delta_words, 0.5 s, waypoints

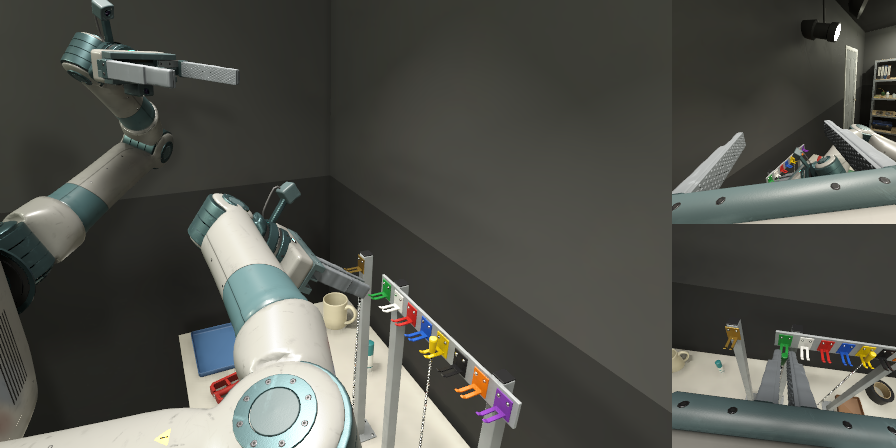R 41 382 621, 75 57 33, 40 0 -92, 10. L -204 55 689, 89 7 -45, -45 -5 -89, 128. Base. Camera 1659, 0 40 92, 100 -1 0

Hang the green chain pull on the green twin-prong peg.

R right 28 down 2 away 12 tipaway 0 close 10 L right 0 tipaway 0 B500500500
